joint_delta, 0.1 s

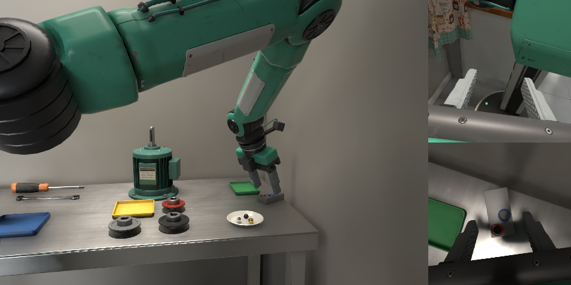R joints -39 116 4 91 85 -48 84, 548 -683 46, 19 -35 -92, -88 -48 0, 62. L joints 82 2 -79 88 -30 90 -79, 329 -151 256, -92 -13 -36, -14 99 0, 62. Torso joints 611. Camera -313 -396 327, 97 -16 -18, -16 -99 0

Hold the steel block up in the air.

R500501500500496501505500
